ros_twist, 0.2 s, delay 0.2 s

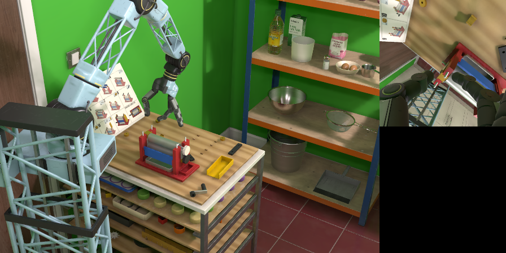R 578 -128 210, -31 32 -90, 17 -91 -38, 35, tips 0 -30 176, 30 124 158, 0 28 178, -30 124 157. Base. Camera -1330 -820 1347, 83 23 -51, 27 -96 0

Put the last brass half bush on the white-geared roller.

twist: {linear: {x: 0.074, y: -0.012, z: -0.003}, angular: {x: 0.43, y: -0.91, z: 0.62}}
gripper: {position: 0.035}
thumb: {thumb_x: 0.000, thumb_y: 0.000, thumb_z: 0.000}
index: {index_x: 0.000, index_y: 0.000, index_z: 0.000}
middle: {middle_x: 0.000, middle_y: 0.000, middle_z: 0.000}
ring: {ring_x: 0.000, ring_y: 0.000, ring_z: 0.000}
cmd_vel: {linear: {x: 0.000, y: 0.000}, angular: {z: 0.00}}
